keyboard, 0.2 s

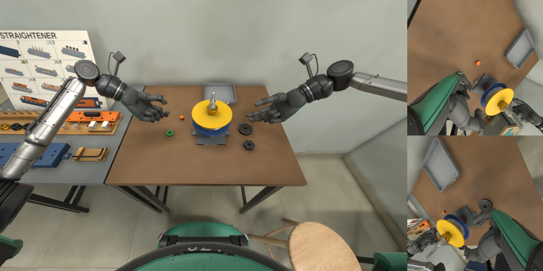R 167 317 339, -97 8 -24, 1 97 25, 63, tips 15 11 124, 24 90 126, 6 88 125, -10 40 65, -21 39 60. L -114 318 347, 97 11 -21, 6 -97 -24, 28, tips 16 -17 108, 16 -75 108, 7 -44 74, -10 -40 66, -21 -39 59. Base. Head 0 45. Camera 1269, 0 80 60, 100 0 0

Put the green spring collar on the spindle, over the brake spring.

R> d3 f4 s6 i12 q13 j1 x5 thumb 0 -4 0 index 0 -4 0 middle 0 -7 1 ring 0 1 1 L> a3 f6 i12 e12 x4 thumb 1 -3 -2 index 1 3 -2 middle 0 0 -1 ring 0 0 -1 little -1 0 -1
